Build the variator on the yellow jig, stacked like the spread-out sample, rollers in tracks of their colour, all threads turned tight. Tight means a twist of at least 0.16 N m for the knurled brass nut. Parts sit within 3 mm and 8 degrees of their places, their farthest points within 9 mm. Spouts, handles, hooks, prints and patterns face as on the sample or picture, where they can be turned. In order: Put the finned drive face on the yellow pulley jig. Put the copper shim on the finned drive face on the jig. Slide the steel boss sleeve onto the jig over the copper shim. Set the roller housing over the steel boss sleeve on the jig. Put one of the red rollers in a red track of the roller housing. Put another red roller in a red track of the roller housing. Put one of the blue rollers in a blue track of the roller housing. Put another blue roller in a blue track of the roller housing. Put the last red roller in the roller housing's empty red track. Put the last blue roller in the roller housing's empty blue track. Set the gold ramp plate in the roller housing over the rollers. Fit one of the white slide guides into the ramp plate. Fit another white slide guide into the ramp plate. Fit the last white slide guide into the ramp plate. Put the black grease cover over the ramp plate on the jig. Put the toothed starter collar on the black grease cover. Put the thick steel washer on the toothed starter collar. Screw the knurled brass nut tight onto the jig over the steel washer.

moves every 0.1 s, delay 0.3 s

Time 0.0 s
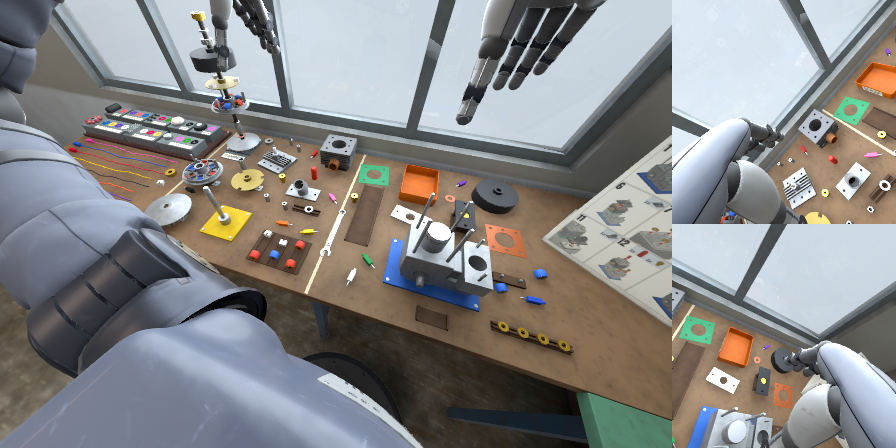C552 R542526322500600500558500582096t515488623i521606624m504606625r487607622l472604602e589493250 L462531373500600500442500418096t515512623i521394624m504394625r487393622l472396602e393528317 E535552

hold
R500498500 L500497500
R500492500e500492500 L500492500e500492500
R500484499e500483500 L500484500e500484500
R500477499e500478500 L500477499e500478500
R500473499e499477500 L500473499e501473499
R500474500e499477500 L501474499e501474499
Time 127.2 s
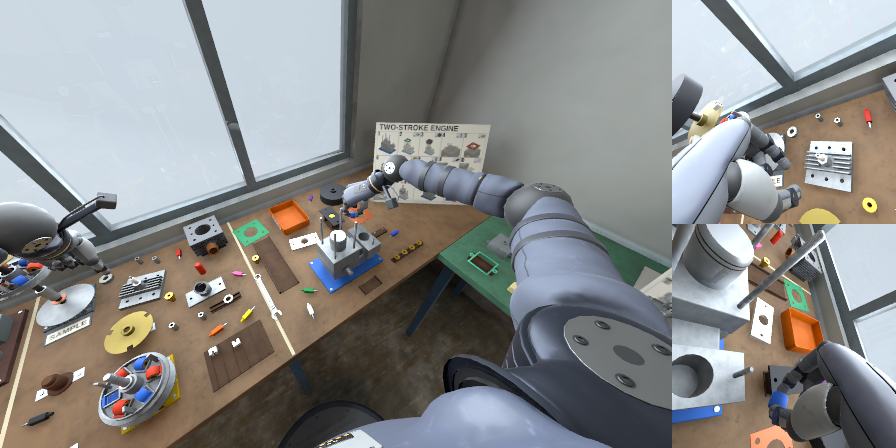C545 R510626391498598521400500490003t515535624i516561625m507544564r490541557l479540552e588566332 L369603324500600500584500445010t515471624i516436625m506457574r490460566l479461559e368538233 E476545

R457484469500476500500e470498512
R458484468499477500500e468498511
R459484467499478500500e466498510
R459485466500478500500e466497508
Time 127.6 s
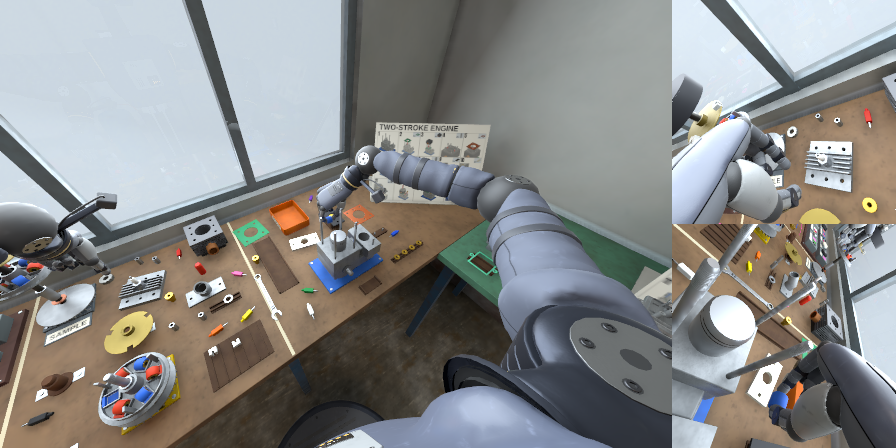C545 R490619378490598519412500453004t515535624i516561625m507545563r490543556l478542551e576565337 L369603324500600500584500445010t515471624i516436625m506457574r490460566l479461559e368538233 E476545

R459485464500478500500e463496507
R460486464500479500500e461495506
R461486463500479500500e459495504
R462486462500478500500e459495501
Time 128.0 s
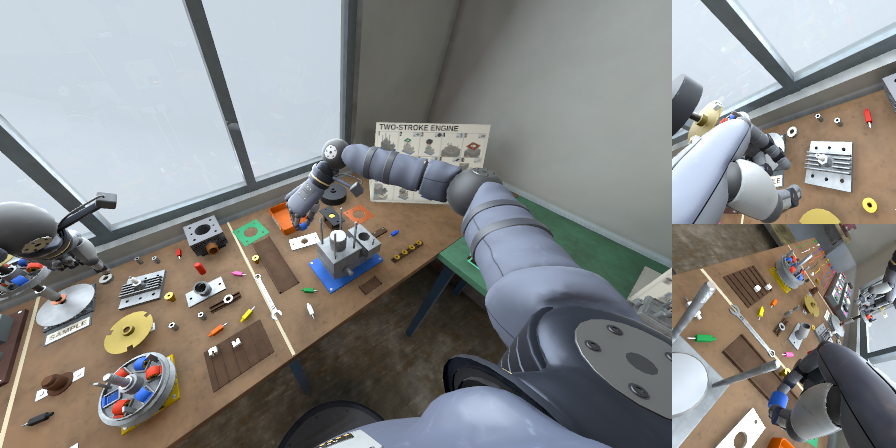C545 R472612363485598515432500426004t515535624i516561625m507545563r490543556l478542551e561564341 L369603324500600500584500445010t515471624i516436625m506457574r490460566l479461559e368538233 E476545

R463485461500478500500e456494499
R464486461500479500500e456495496
R464486460500479500500e454494493
R465487460500479500500e453493490
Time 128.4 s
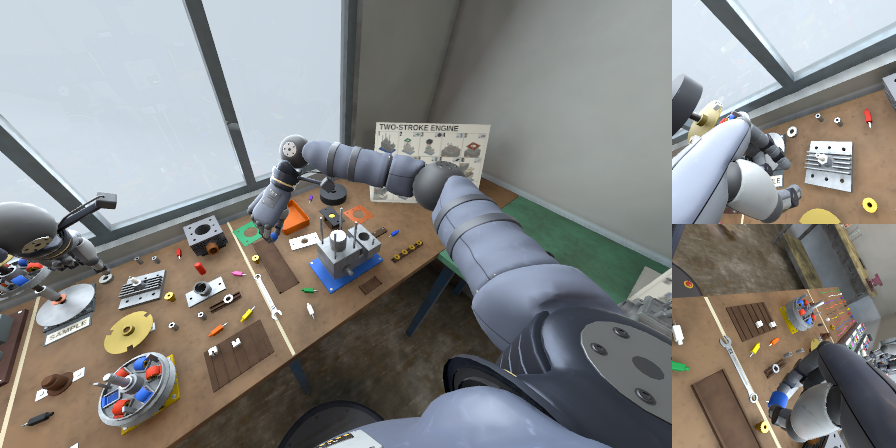C545 R455606347481598509460500409004t515535624i516561625m507545563r490543556l478542551e542561341 L369603324500600500584500445010t515471624i516436625m506457574r490460566l479461559e368538233 E476545

R467488463500480500500e455493487
R471489468500483500500e459491486
R481494477500488500500
R490499487500492500500
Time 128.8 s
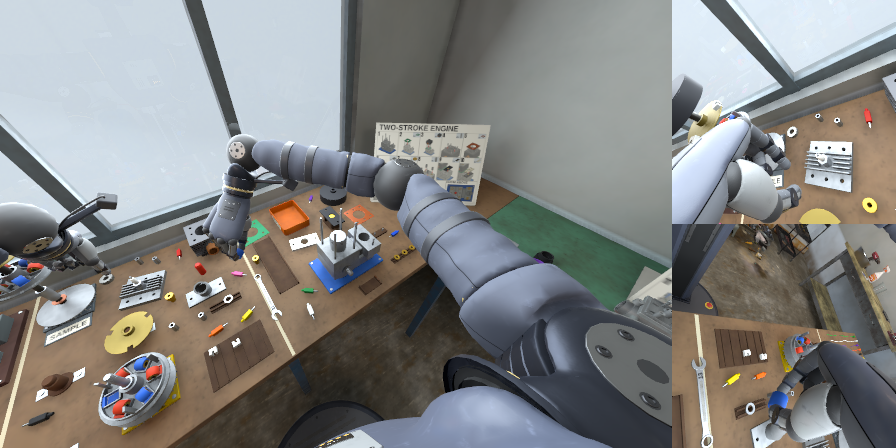C545 R440600329479598503490501400004t515535624i516561625m507545563r490543556l478542551e522558337 L369604324500600500584500445010t515471624i516436625m506457574r490460566l479461559e368538233 E476545

R496501495
hold
hold
hold
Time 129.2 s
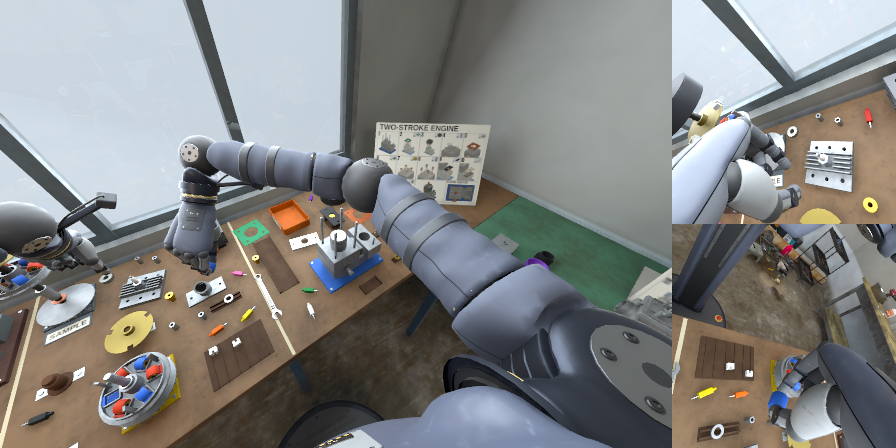C545 R432598321479598499507501400004t515535624i516561625m507545563r490543556l478542551e513557334 L369603324500600500584500445010t515471624i516436625m506457574r490460566l479461559e368538233 E476545

hold
B500500507
B500500520
R500500499500499500500 L499500499 B500500536
R498500498 B500500549
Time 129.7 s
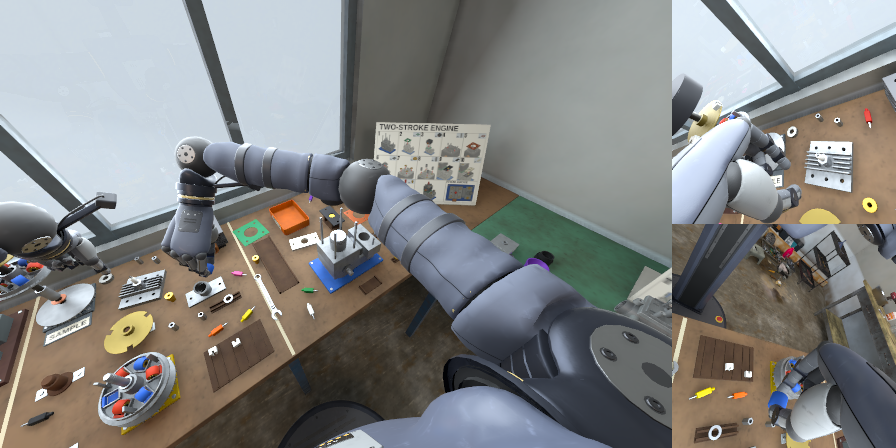C545 R432598321479598499507501400004t515535624i516561625m507545563r490543556l478542551e513557334 L369603324500600500584500445010t515471624i516436625m506457574r490460566l479461559e368538233 E476545

L498500497 B500500560
R499499498 L499500498 B500500567
R500499499 B500500572
B500500573
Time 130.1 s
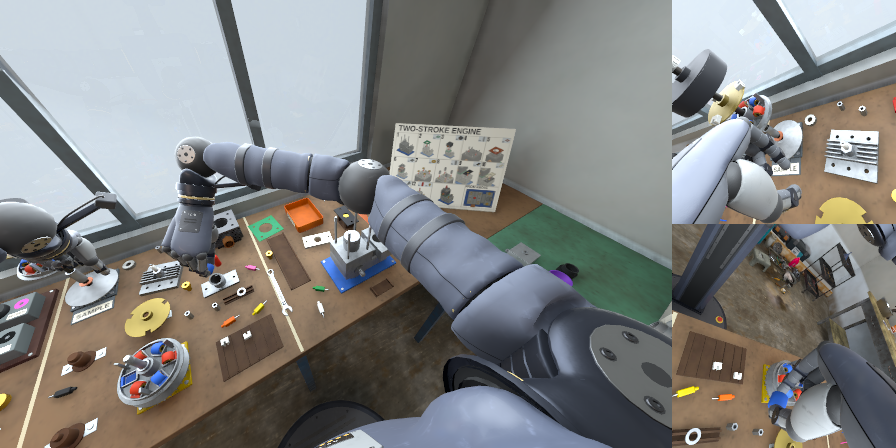C545 R432598320479598499507500400004t515535624i516561625m507545563r490543556l478542551e513557333 L368603324500600500584500445010t515471624i516436625m506457574r490460566l479461559e368538233 E476545

L500499499 B500500572
B500500567
B500500559
B500500549
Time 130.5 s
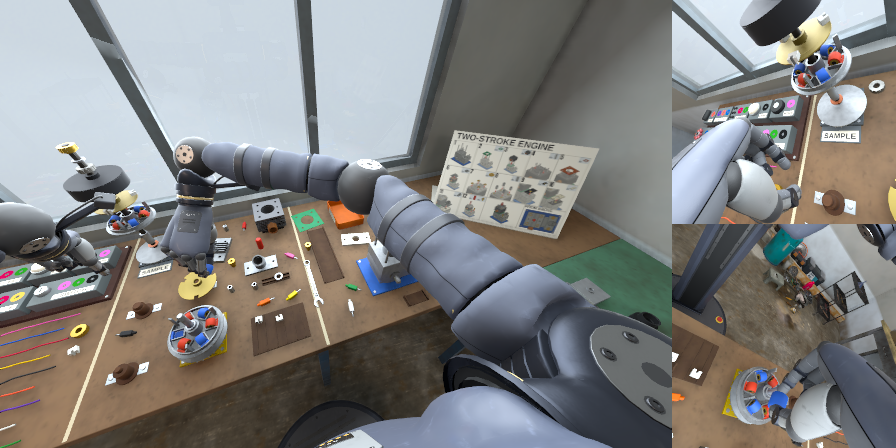C545 R432598320479598499508500400004t515535624i516561625m507545563r490543556l478542551e510557333 L368603323500600500584500445010t515471624i516436625m506457574r490460566l479461559e368538229 E476545

R502500501 L502500501 B500500537
L502500502 B500500523
R502500501 L502500502
L502499502
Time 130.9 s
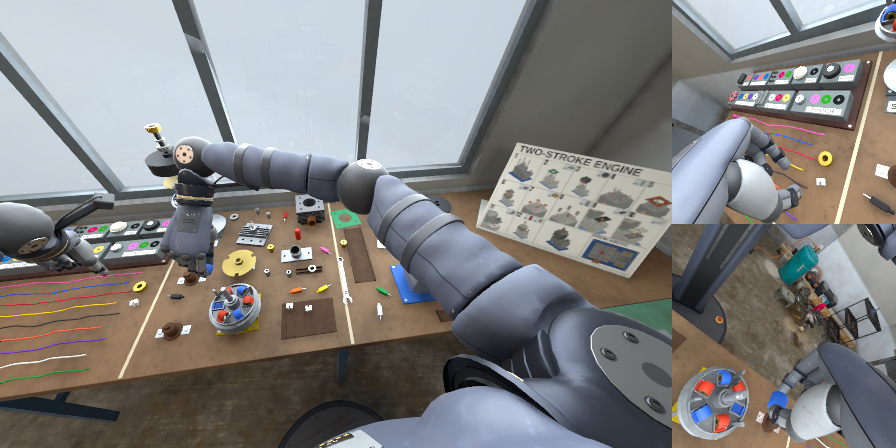C545 R432598320479598499508501400004t515535624i516561625m507545563r490543556l478542551e513557334 L368603323500600500584500445010t515471624i516436625m506457574r490460566l479461559e368538233 E476545

hold
hold
R500500500
hold
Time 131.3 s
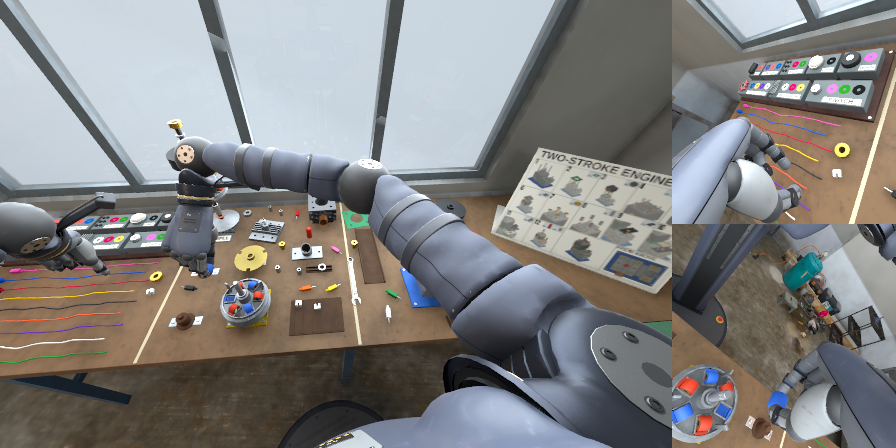C545 R432598320479598499508501400004t515535624i516561625m507545563r490543556l478542551e513557333 L369603324500600500584500445010t515471624i516436625m506457574r490460566l479461559e368538233 E476545

hold
hold
R500503500
R500508500
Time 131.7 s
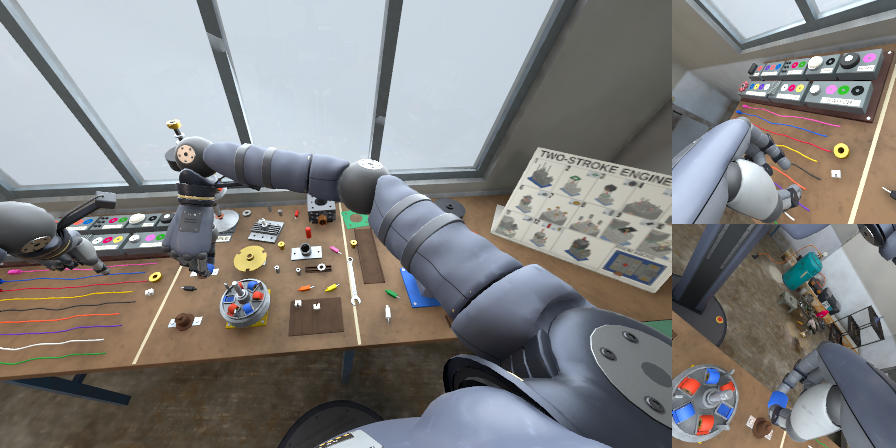C545 R432598321479598499508501400004t515535624i516561625m507545563r490543556l478542551e513557334 L369603324500600500584500445010t515471624i516436625m506457574r490460566l479461559e368538233 E476545

R500520501
R500532501500501500500
R500542501
R500545501e500522496
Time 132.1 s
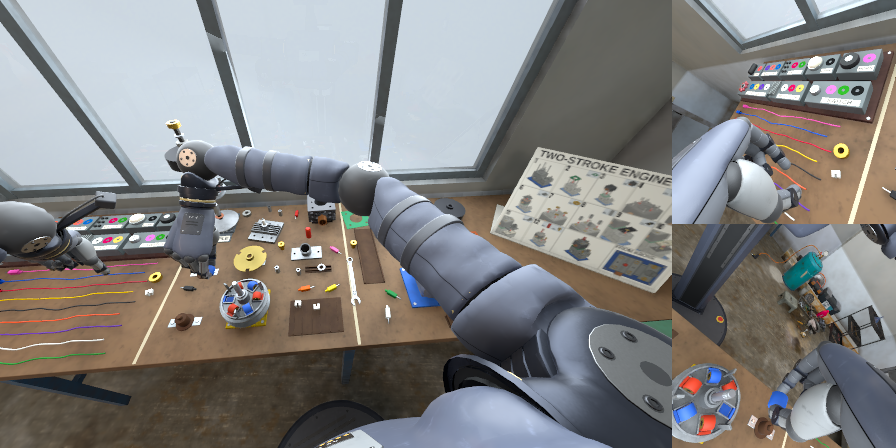C545 R432603321479598499508501400004t515535624i516561625m507545563r490543556l478542551e513559333 L369603324500600500584500445010t515471624i516436625m506457574r490460566l479461559e368538233 E476545

R500542500e499518496
R500535499e498515496
R500525500
R501515500
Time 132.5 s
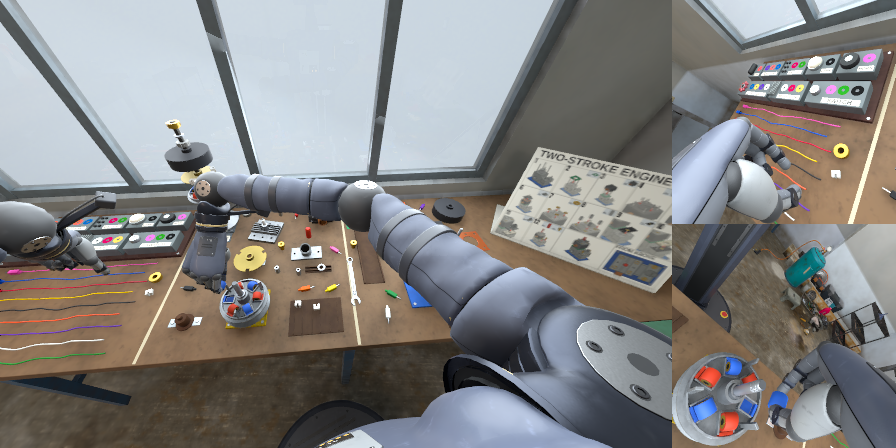C545 R432621321479598499507500400004t515535624i516561625m507545563r490543556l478542551e513568332 L369603324500600500584500445010t515471624i516436625m506457574r490460566l479461559e368538233 E476545

R501507500
hold
hold
hold
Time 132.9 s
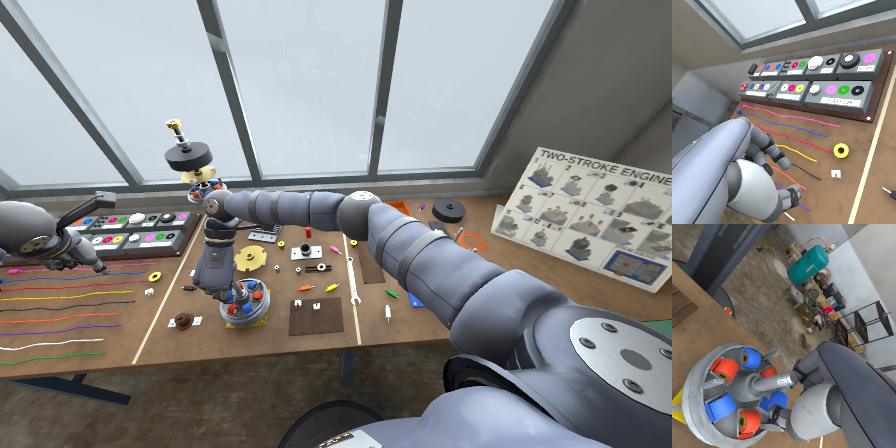C545 R432628321479598499507500400004t515535624i516561625m507545563r490543556l478542551e513572331 L369603324500600500584500445010t515471624i516436625m506457574r490460566l479461559e368538233 E476545

R500503500500498500500
R499506500500497500500
R499508500
R500507500
R501504500
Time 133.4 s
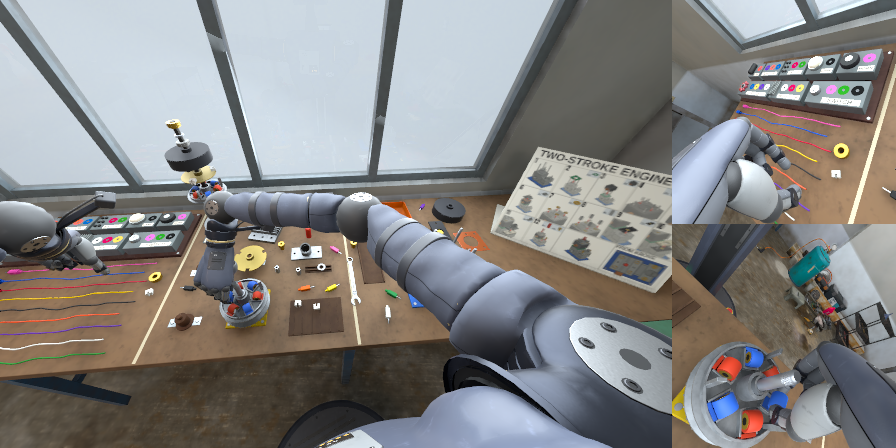C545 R432630321479598499508500400004t515535624i516561625m507545563r490543556l478542551e512572330 L368603324500600500584500445010t515471624i516436625m506457574r490460566l479461559e368538233 E476545

hold
hold
Rt501511496i502488496
Rt500509497i501491497
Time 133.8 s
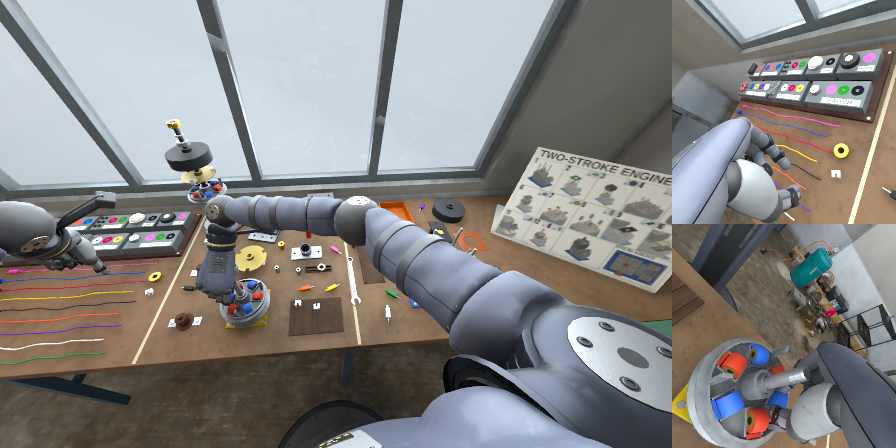C545 R432632321479598498509500400004t515535624i516561625m507545563r490543556l478542551e511574329 L369603324500600500584500445010t515471624i516436625m506457574r490460566l479461559e368538233 E476545

Rt500503499i500497499
Rt500499500i500501500
Rt500498500i500502500
Ri500502500
hold
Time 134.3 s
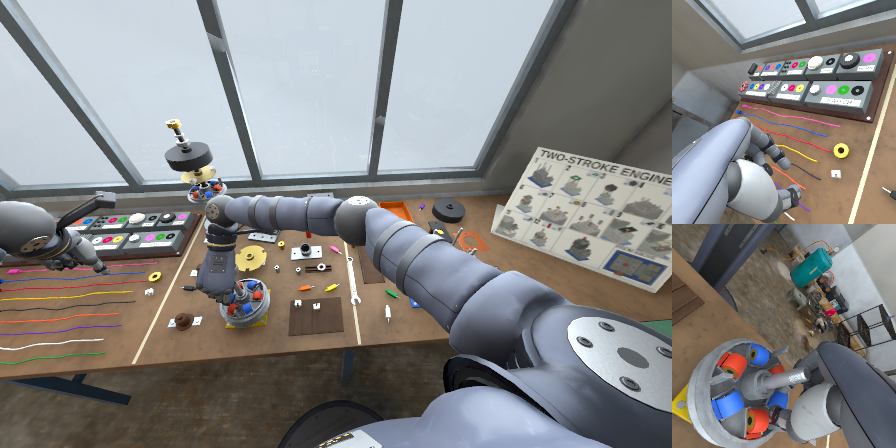C545 R432632321479598498509500400005t515534624i515562625m507545563r490543556l478542551e511574329 L369603324500600500584500445010t515471624i516436625m506457574r490460566l479461559e368538233 E476545

R500499500
R500495500i500499500
R500490500
R500487500
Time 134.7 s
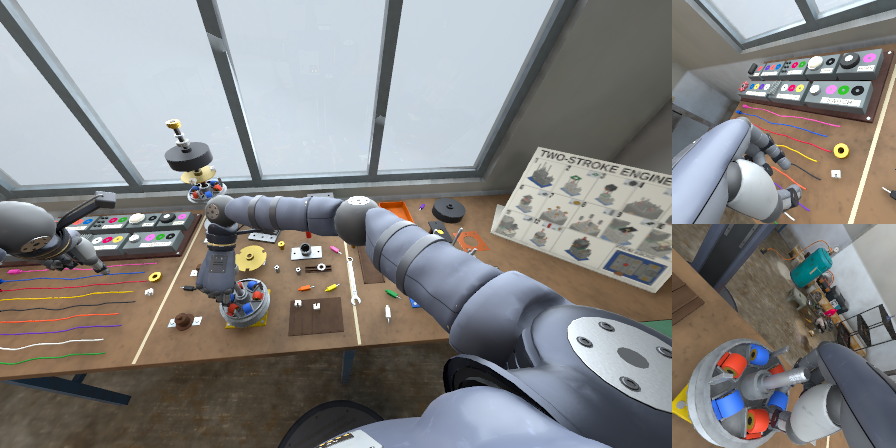C545 R432632321479598498509500400007t515532624i515564625m507545563r490543556l478542551e511574329 L369603324500600500584500445010t515471624i516436625m506457574r490460566l479461559e368538233 E476545

R500487500t500499500
R500492500
hold
Rt500499500
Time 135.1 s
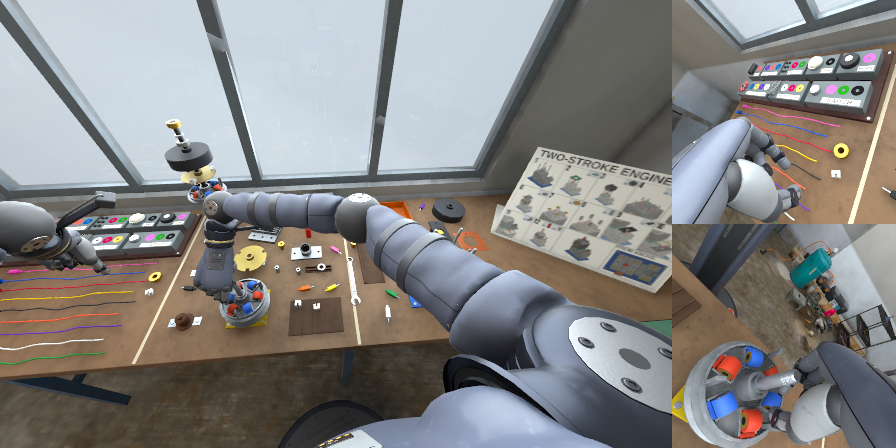C545 R432628321479598499509501400007t515532624i515564625m507545563r490543556l478542551e512571330 L369603324500600500584500445010t515471624i516436625m506457574r490460566l479461559e368538233 E476545

hold
hold
Rt500495501i500506501m500500501
Rt500482503i499520503m500500502r500499501
Rt499467502i499533501m500499507r500497503l500499501
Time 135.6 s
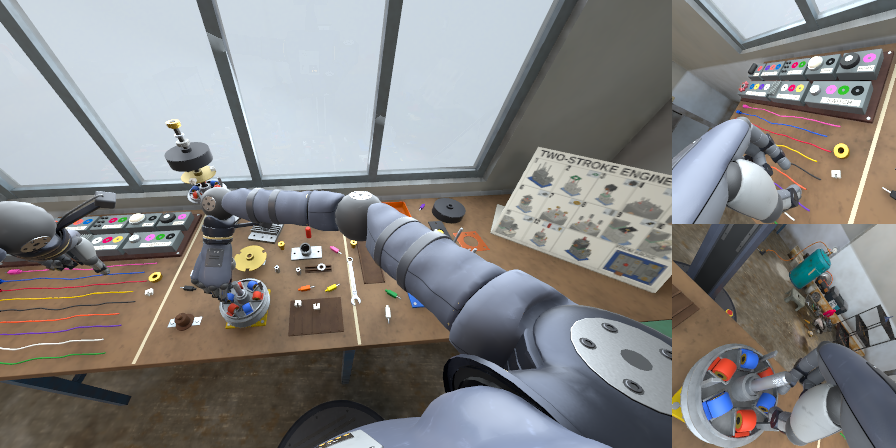C545 R432626321479598498509500400007t515532624i515564625m507545563r490543556l478542551e512571330 L369603324500600500584500445010t515471624i516436625m506457574r490460566l479461559e368538233 E476545

Rt499464499i500533497m499499509r500498506l501498505
Rt499474496m499499508r500499505
Rl501498506
Rm500500502r500500502
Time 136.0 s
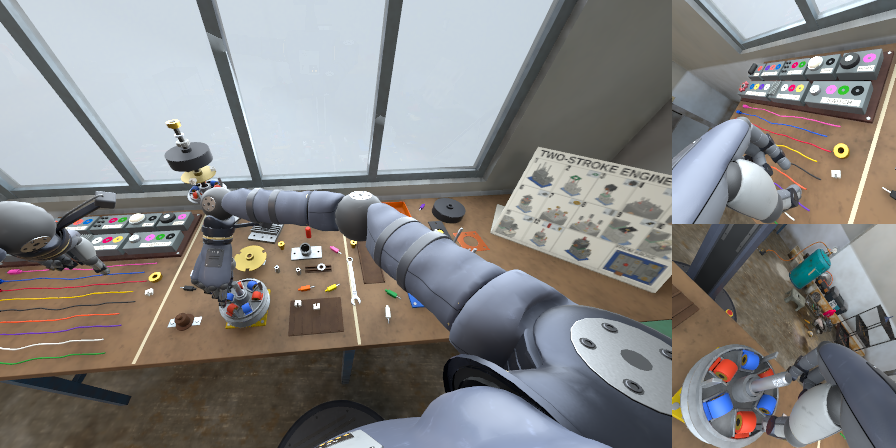C545 R432626321479598498509500400046t515507627i514592627m507544568r490541558l478541552e512571330 L369603324500600500584500445010t515471624i516436625m506457574r490460566l479461559e368538233 E476545

Rr500500502
Rr500500502l500500502
Rr500500502
Rr500500502
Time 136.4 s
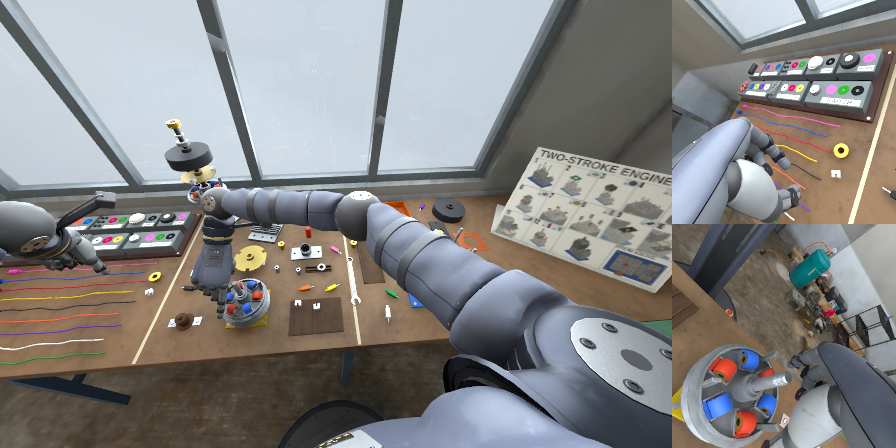C545 R432626321479598498509500400071t515489623i515605624m506543574r490541563l479539558e512571330 L369603324500600500584500445010t515471624i516436625m506457574r490460566l479461559e368538233 E476545

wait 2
R500495500499504499500t500506501i500498501
R500489500499509497500t500515501i500490501
R500481502498518495500t500515498i500489501e509488508
R499478506497526493500t500512494i500488497
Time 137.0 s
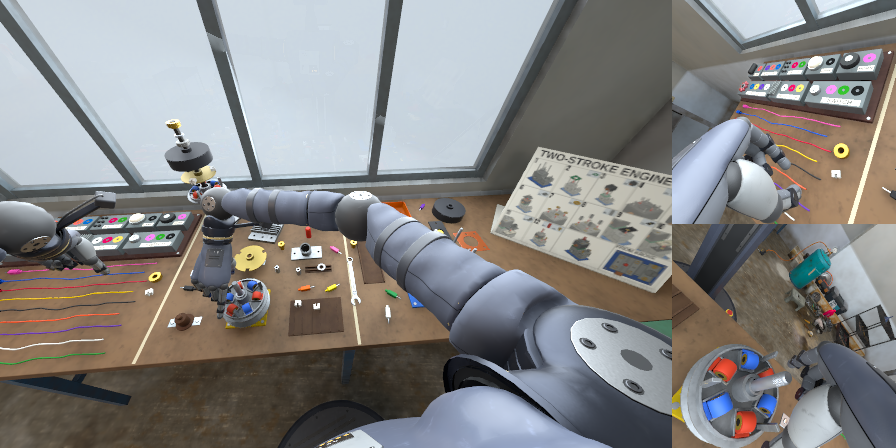C545 R432626321479598498509500400071t515489623i515605624m506543574r490541566l478539560e512571330 L369603324500600500584500445010t515471624i516436625m506457574r490460566l479461559e368538233 E476545

R499485515496531491500t501511487i500488489
R498496524496534490500t501510485i501486483
R498507533496535490500t501512489i501489487
R498514537496534490500t500505494i501492493e504500501
